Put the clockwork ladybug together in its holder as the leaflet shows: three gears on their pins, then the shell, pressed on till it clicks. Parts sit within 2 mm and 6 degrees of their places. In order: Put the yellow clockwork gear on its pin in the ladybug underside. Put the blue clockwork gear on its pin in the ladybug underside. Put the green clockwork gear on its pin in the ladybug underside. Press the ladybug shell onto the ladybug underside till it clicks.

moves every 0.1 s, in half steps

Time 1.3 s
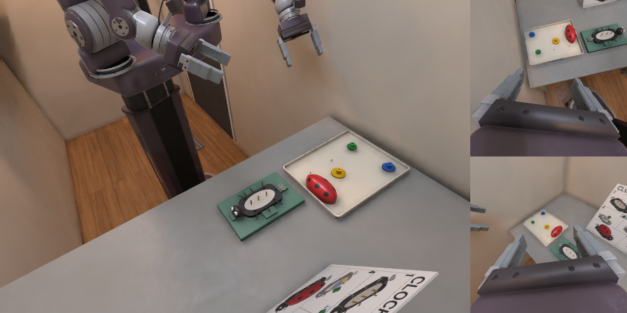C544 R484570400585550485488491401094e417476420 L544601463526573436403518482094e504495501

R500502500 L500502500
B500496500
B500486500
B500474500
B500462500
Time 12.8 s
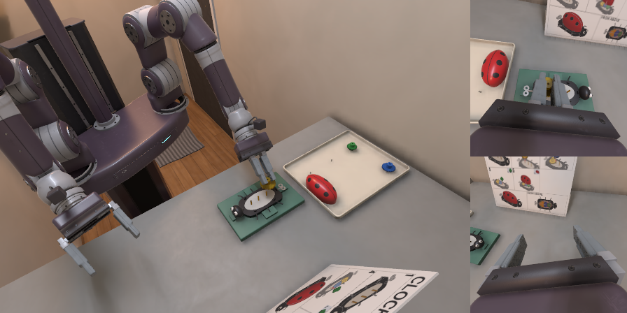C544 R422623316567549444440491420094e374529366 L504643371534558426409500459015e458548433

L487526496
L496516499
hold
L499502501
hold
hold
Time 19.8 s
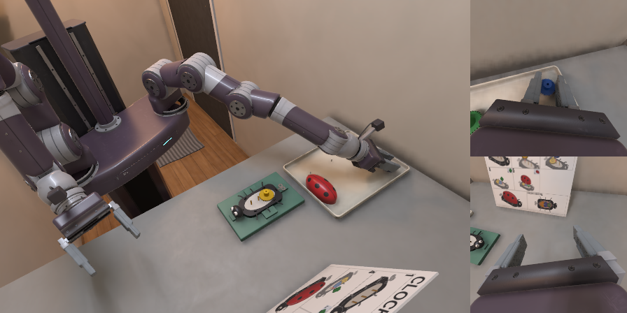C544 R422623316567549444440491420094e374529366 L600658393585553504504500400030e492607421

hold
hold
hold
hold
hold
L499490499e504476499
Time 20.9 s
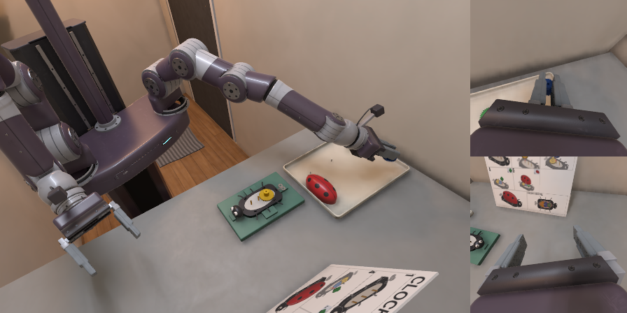C544 R423623316567549444440491420094e375529365 L595643392585553502503499400015e489592421

L416464480500502500500
L406488479500504500500
L403498476501504501500
L402500475501504501500
L401500476500504503500
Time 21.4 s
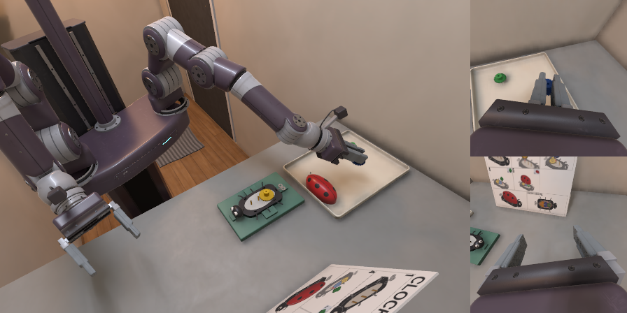C544 R422623316567550444440491421094e375529365 L569640385585552498498499400015e471579422

L402502478500504503500
L403502476
Re497500503 L402500475501502501500e448468500
Re496500504 L402500475501504501500e453458497
L403502476500504500500
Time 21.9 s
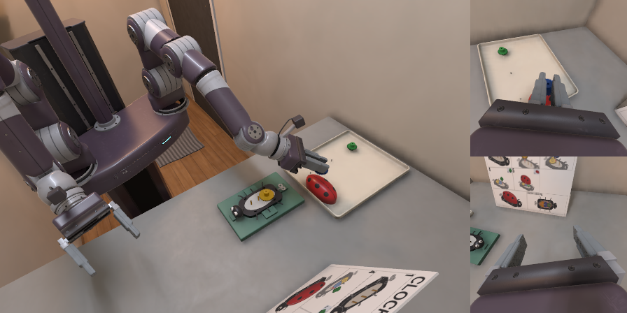C544 R422623316567549444440491421094e375529366 L541639378585553495495499400015e455571423

L403502476500504500500
R499502501 L402500475501504501500
L402500475501504501500
L403500476500504500500
L403502476500504500500
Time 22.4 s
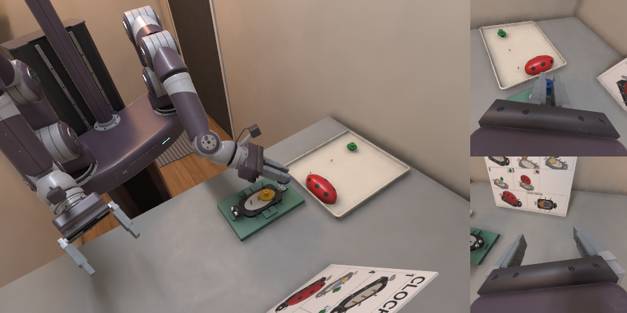C544 R422623316567549444440491420094e375529366 L514638372585552491490499400015e441566425

L406504476501504501500
L425518480
L446532487500502503500
L470534493
L489528497
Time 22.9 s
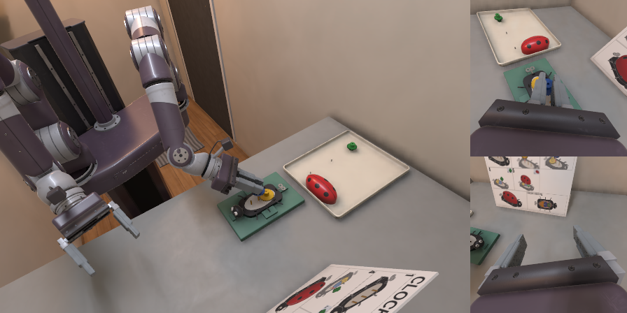C544 R422623316567549444440491420094e375529366 L499644368584553490488499401015e435567423

L497516500
hold
hold
hold
hold
L500508500
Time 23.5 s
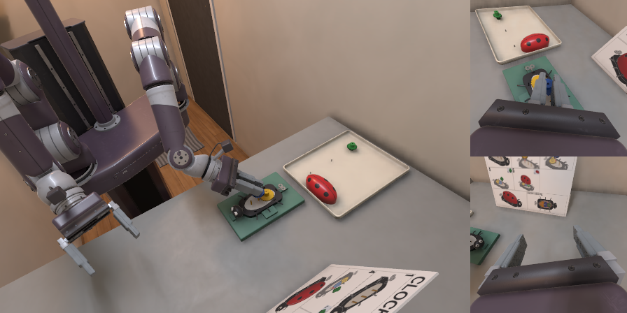C544 R422623316567549444440491420094e375529366 L499645368584553490488499401015e435567422

L500516500e503502489
L499518501e504498484
Re497502506 L499516501e504500487
L500518500e501506490
L500520503e503508489
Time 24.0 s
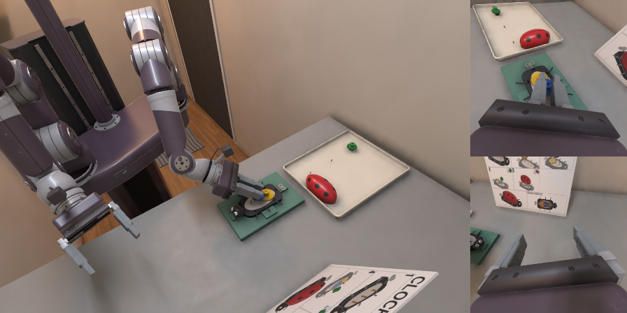C544 R422623316567549444440491420094e374529366 L498649368584553490488499401015e436568419

L501518501e503506489
L500518500e503506489
L500512500e501504493
L500506500499502499500e500502497
Le499500499
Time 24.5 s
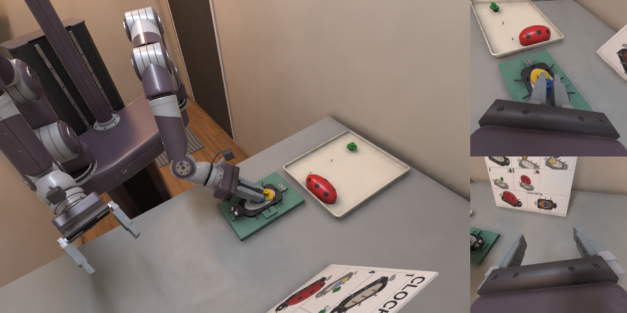C544 R422623316567549444440491420094e375529366 L499652368584553489488499401015e436570417

hold
hold
L499504501501500501510
L499504501501500501508
hold
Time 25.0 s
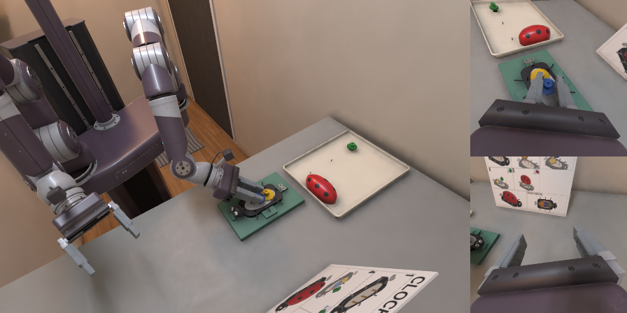C544 R422623316567549444440491420094e375529366 L498652368584553489488500401023e436569416

hold
hold
L500494500
Re499500501 L499480501e499478501
L489460503
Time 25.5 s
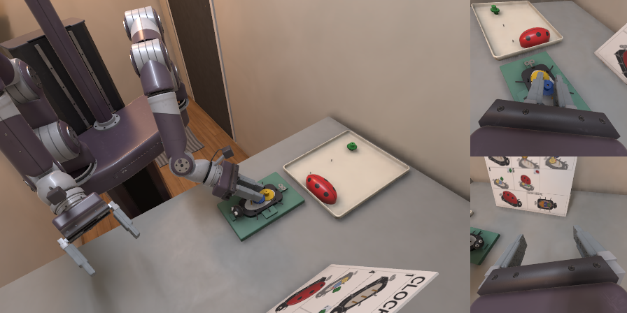C544 R422623316567549444440491420094e375529366 L498649368584553489488499401023e436567417

L486446509500498500503
L516454527
L552470544500496500506
L573488554500494500500
L582498554500494500500
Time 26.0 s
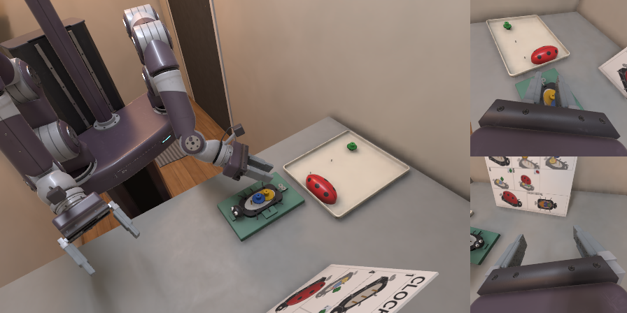C544 R422623316567549444440491420094e375529366 L509640378584553492491499400029e438559424

L586502552500494500500
L586504552500494497505
L584504554500494497500
L584502554500494500500
L586502552500496500500
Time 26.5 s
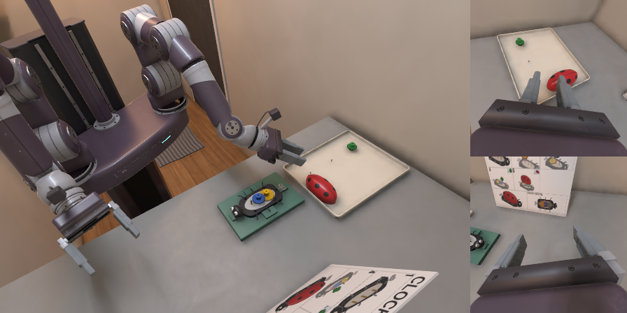C544 R422623316567549444440491420094e374529366 L533640392584554496496499400034e449561429

L586504552501496499505
L584502551500494497500
L584502551499494499503
L586504552500496500500
L586502552501496499500
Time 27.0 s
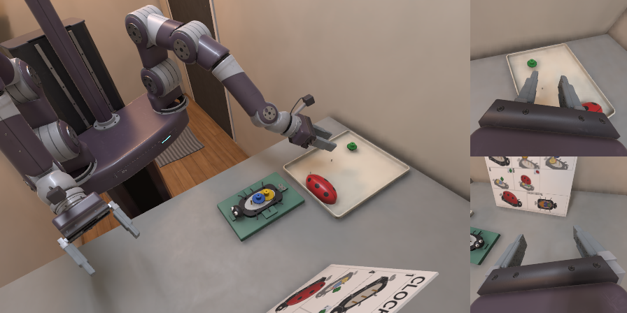C544 R422623316567549444440491420094e374529366 L558641407585553500500500400042e461565433

L584502551500494497500
L582504551499494499504
L570512543
L553522532501498499500
L529524519
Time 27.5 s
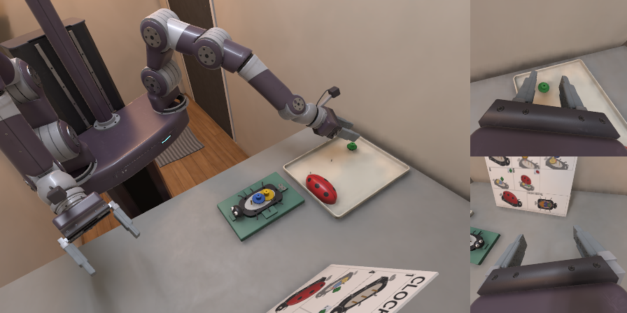C544 R422623316567549444440491420094e374529366 L576645418585553504504500400046e474572436

L510522507
L501514501499500499500
hold
hold
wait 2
L503510500500500500494
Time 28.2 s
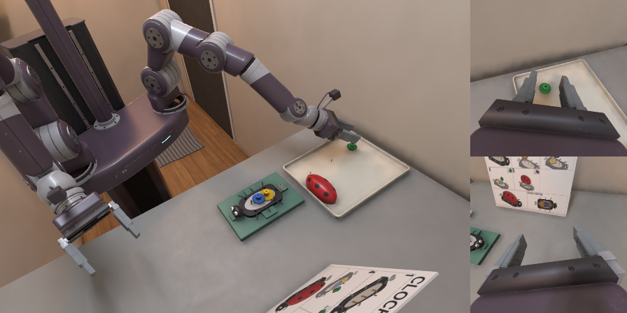C544 R422623316567549444440491420094e375529366 L577647418585553503504500400046e475575436

L506520500500500500484
L508532500
L510538501
L507534501500500500500
L504526501
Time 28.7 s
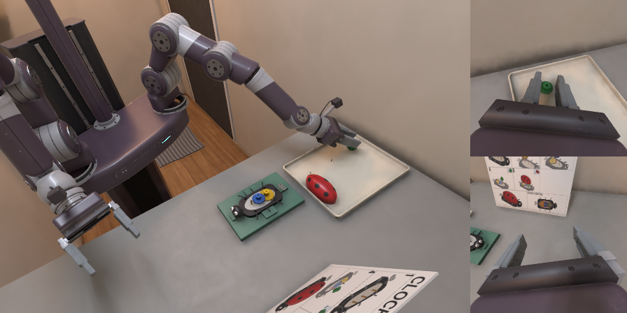C544 R422623316567549444440491420094e374529366 L579655418585553504504500400030e478582435

L503516500
hold
hold
hold
L497502500500500500470
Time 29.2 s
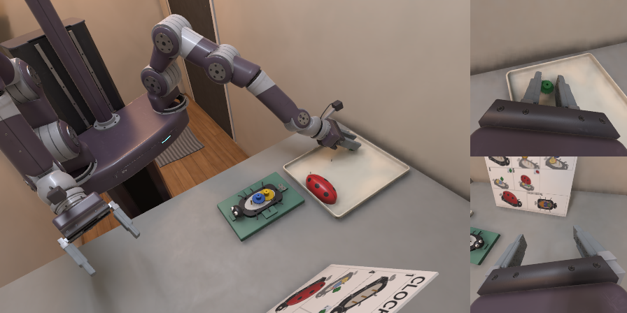C544 R422623316567549444440491420094e375529366 L580656418585553504504500400030e479584435

hold
hold
hold
hold
hold
L500490500
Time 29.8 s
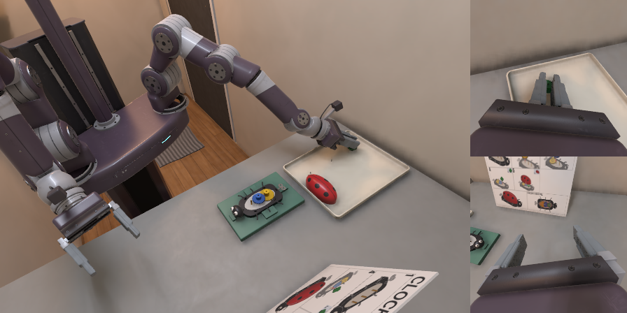C544 R422623316567549444440491420094e375529366 L580656418585553504504500400014e479584435

L500474500
L496452499
L487434493
L463436478500502500500
L438448463500504500500
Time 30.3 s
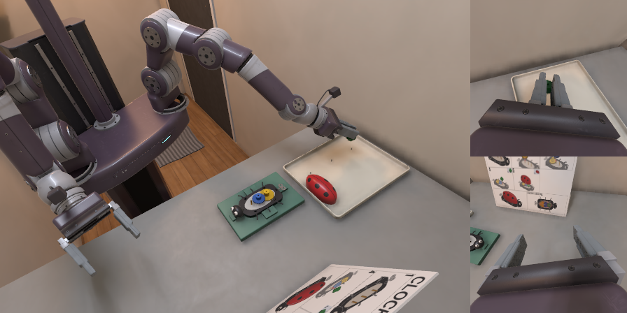C544 R422623316567549444440491421094e375529366 L574642415585552502503500400014e474572435

L421470452500504500500
L413492446501504501500
L410500444501504501500
L408500442499504501500
L408500442499506501500
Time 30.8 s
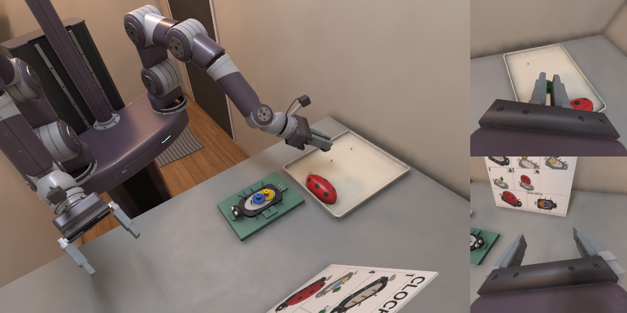C544 R422623316567549444440491421094e375529366 L549638399585553498498499400014e459563431

L410502444500506500500
L410502444500504500500
L410500444501504501500
L410500444501506501500
L410500444499506501500
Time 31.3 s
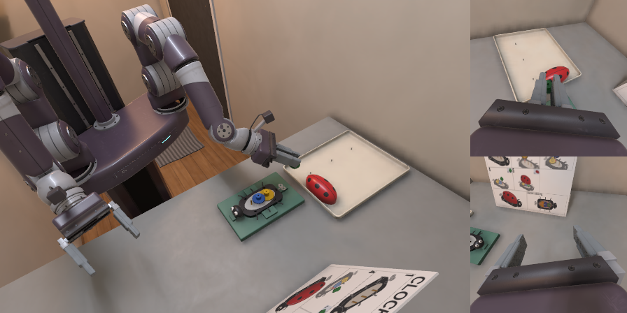C544 R422623316567549444440491421094e375529366 L524637384585552494493500400014e447559427

L410500444499504501500
L410500444500504500500
L408502442500506500500
L413504444500506500500
L426516453500504500500
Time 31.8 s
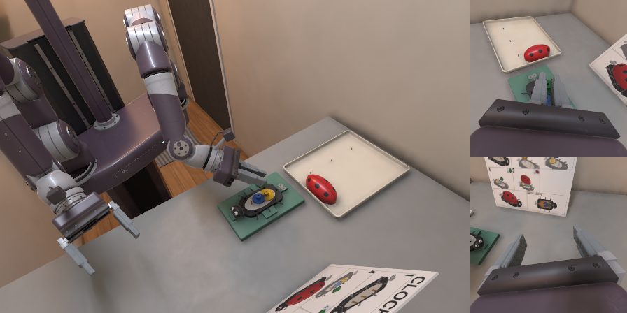C544 R422623316567549444440491421094e374529366 L499637368585552490489499401014e436558421

L443530464499504501500
L468534478
L489530492
L497518500
hold
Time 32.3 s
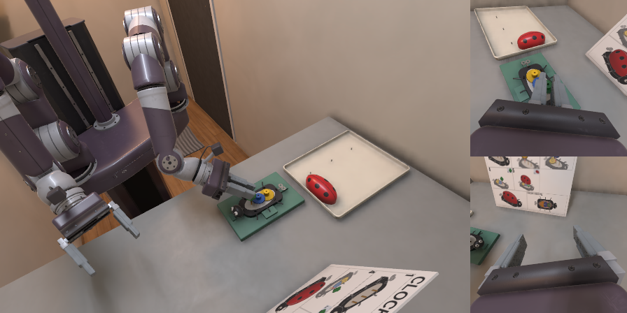C544 R422623316567549444440491420094e374529366 L493644364584552489488499401014e433563416

hold
hold
L500502500
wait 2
L501508501501500501500
L501514501
L500516500
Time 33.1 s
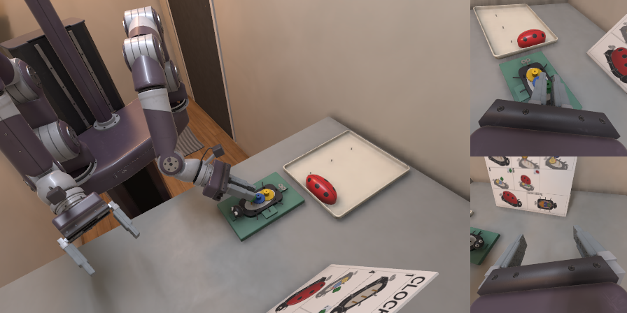C544 R422623316567549444440491420094e374529366 L493646364584553489488499401014e434563415

L499516501
L499518501
L501522501
L501520501
L500516500
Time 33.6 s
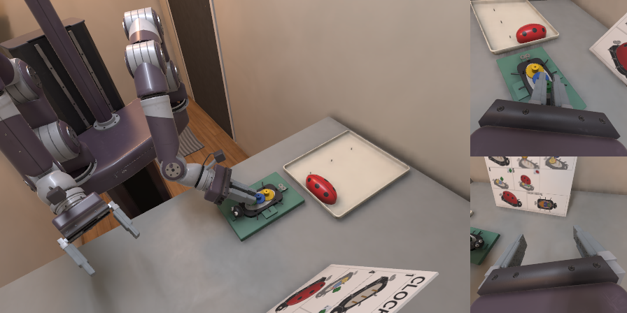C544 R422623316567549444440491420094e374529366 L493650364584553489488499401014e434566413

L500510500
hold
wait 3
L499504501501500501510
L499504501501500501509
L500502500
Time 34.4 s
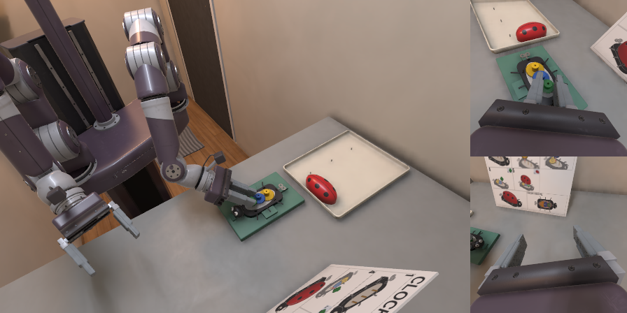C544 R422623316567549444440491420094e375529366 L493651364584553489488500401023e434567413

hold
L501496501
L499486501
L492468503
L485446505500502500500
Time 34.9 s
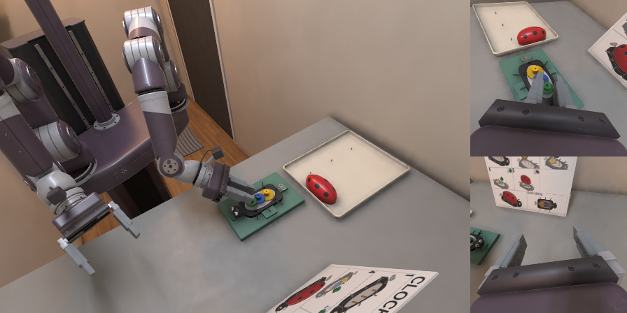C544 R422623316567549444440491420094e375529366 L492645365584553489487500401023e433564415

L506446511501510504500
L550466517504522510500
L582484521504530513500
L592494522506532514500
L594500524506532514500
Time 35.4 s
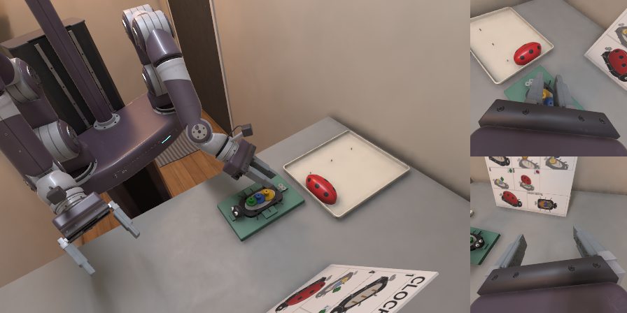C544 R422623316567549444440491420094e374529366 L510638369573562472464501407023e440555427

L592502525504532513500
L591502524503532511500
L585502521502534510500
L574500516500536506524
Re501500499 L558502514500534503500e525556529
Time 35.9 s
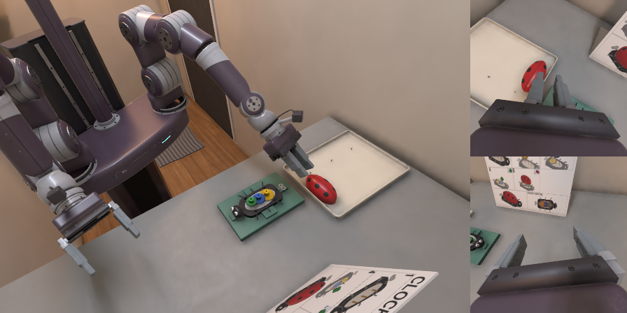C544 R422623316567549444440491420094e374529366 L533638375555569453436499423038e453558434

Re503500497 L546504513499534499540e522558526
Re501500499 L538504509494536494525e526550519
L534504505493534493527
L527516504494528494500
L518524504494520494500e531526502
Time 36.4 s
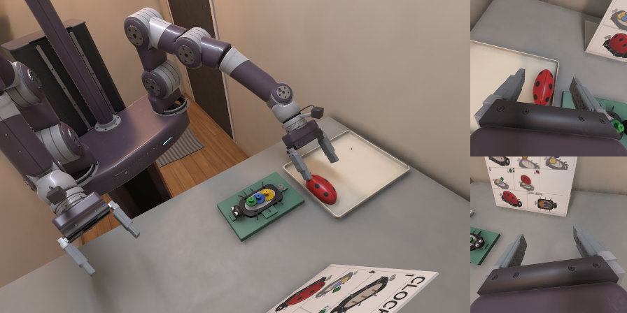C544 R422623316567549444440491420094e375528365 L542641377541565436416500446090e461572439

L509526503497510497500e521516501
L503520500e511510497
L500510500
L500502500499500499500
hold
